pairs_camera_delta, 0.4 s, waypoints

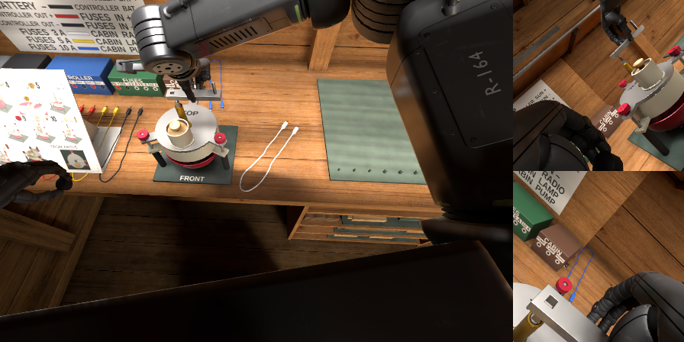R -145 -181 516, -1 48 88, 2 -88 48, 19, tips 13 23 104, 20 55 105, 5 55 105, -9 35 47, -18 35 43. L -403 26 459, 16 11 98, -34 94 -5, 19, tips 12 -23 105, 19 -55 105, 5 -53 106, -9 -36 47, -18 -35 43. Base. Camera 1443, 0 -50 -87

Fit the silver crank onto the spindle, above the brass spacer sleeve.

R: position x=+2 y=+1 z=+3 grip=-15 thumb thumb_x=+1 thumb_y=+13 thumb_z=-3 index index_x=-1 index_y=-7 index_z=-3 middle middle_x=+0 middle_y=-6 middle_z=-2 ring ring_x=+0 ring_y=+0 ring_z=+0 little little_x=+0 little_y=+0 little_z=+0 | L: position x=+0 y=+0 z=+0 grip=-15 thumb thumb_x=+0 thumb_y=-12 thumb_z=-3 index index_x=-1 index_y=+7 index_z=-2 middle middle_x=+0 middle_y=+6 middle_z=-2 ring ring_x=+0 ring_y=+1 ring_z=-1 little little_x=+0 little_y=+0 little_z=+0 | base forward=+0 left=+0 turn_left=+0.0
